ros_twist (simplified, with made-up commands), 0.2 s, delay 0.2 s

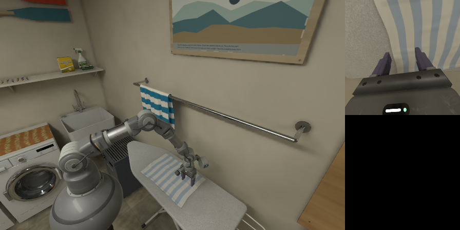R 217 -531 968, 0 0 -100, 65 76 0, 65. Camera -493 -482 1831, 89 5 -46, 3 -100 -3

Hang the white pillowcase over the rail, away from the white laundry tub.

twist: {linear: {x: 0.003, y: 0.000, z: -0.072}, angular: {x: 0.00, y: 0.00, z: 0.00}}
gripper: {position: 0.065}
